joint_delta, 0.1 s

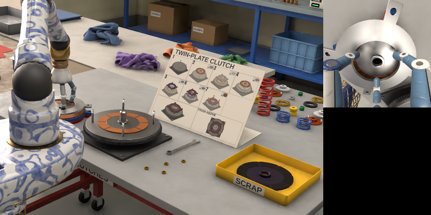R joints -53 54 -14 81 15 48 93, 455 380 57, -1 -1 -100, 51 -86 0, 87, tips 0 -53 147, 43 24 146, -45 25 147. Torso joints 593. Base. Camera -734 -1134 822, 71 60 -37, 66 -75 6

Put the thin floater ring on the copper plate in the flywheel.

R500488498499498513501555t500455488i545531484m456529484 B500500500
